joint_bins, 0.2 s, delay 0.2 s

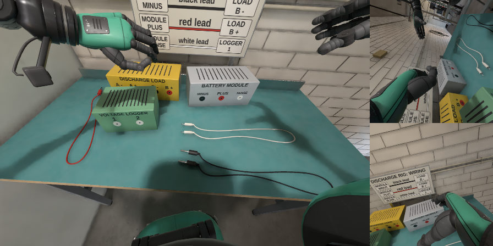R joints -4 65 74 142 -93 89 -96, 365 -317 347, 53 56 -64, 78 -61 12, 96, tips 15 -12 123, 21 106 124, 4 106 125, -13 107 122, -28 104 102. L joints 116 57 -92 112 121 -33 -60, 522 26 249, 57 -35 -74, 16 93 -32, 0, tips 52 -87 73, 21 -87 125, 4 -87 125, -12 -87 121, -28 -92 108. Torso joints 206. Base. Head -12 40. Camera 156 -17 400, 63 -16 -76, -20 -98 4

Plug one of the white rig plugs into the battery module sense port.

128 129 128 128 129 128 128 255 128 128 128 128 128 128 128 128 128 128 128 128 128 128 128 120 113 126 98 155 108 111 0 128 128 128 128 128 128 128 128 128 128 128 128 128 128 128 127 128 128 128 128 128
